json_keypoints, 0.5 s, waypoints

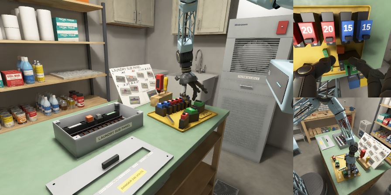R 516 -404 90, -21 -6 -97, -40 -91 14, 33, tips 0 -29 176, 30 125 157, 0 27 178, -30 124 157. Camera 252 626 424, 47 -82 -31, -86 -50 1
{"arm": {"points": [542.1, -396.3, 206.8, 527.0, -379.4, 86.0, 505.7, -427.7, 93.7], "thumb": [0.0, -29.3, 175.8], "index": [30.3, 125.1, 156.6], "middle": [0.0, 27.4, 177.8], "ring": [-30.3, 124.4, 156.8]}}

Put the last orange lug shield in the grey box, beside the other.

{"arm": {"points": [540.0, -397.3, 149.7, 524.7, -380.5, 28.9, 503.7, -428.4, 36.5], "thumb": [0.0, -28.8, 176.3], "index": [30.3, 125.2, 156.9], "ring": [-30.3, 124.6, 156.6]}}
